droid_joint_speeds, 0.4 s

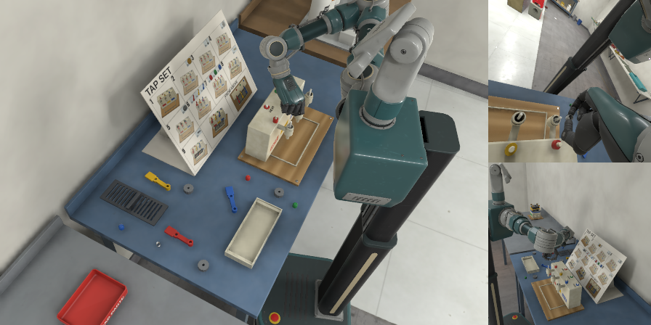R joints 73 101 -90 130 117 -87 -111, 211 -306 1032, 0 0 -100, -71 70 0, 1, tips 18 34 106, 18 57 108, 6 44 67, -10 41 59, -22 41 54. Torso joints 800. Base. Camera 303 675 2042, 2 -60 -80, -99 -13 7

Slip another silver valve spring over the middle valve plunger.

[0.05, 0.42, -0.18, -0.24, -0.04, -0.13, -0.50, 0.99, 0.000, 0.000, 0.000, 0.000, 0.000, 0.000, 0.000, 0.000, 0.000, 0.000, 0.000, 0.000, 0.000, 0.000, 0.000, -0.004, 0.000, 0.000, 0.000]
